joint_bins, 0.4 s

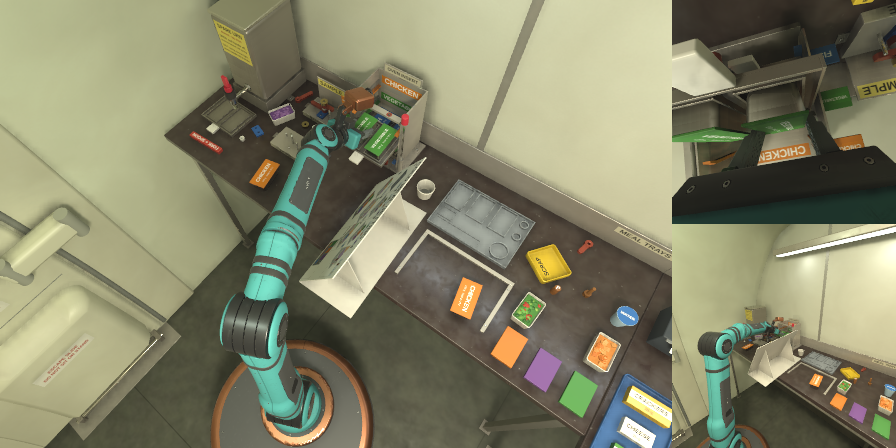R joints -16 5 99 -51 30 62, 869 136 1027, 84 -17 -51, 20 98 0, 56. Base. Camera 76 -260 2041, 39 27 -88, 46 -88 -6

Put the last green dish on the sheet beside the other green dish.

128 128 128 127 128 129 153 128 128 128
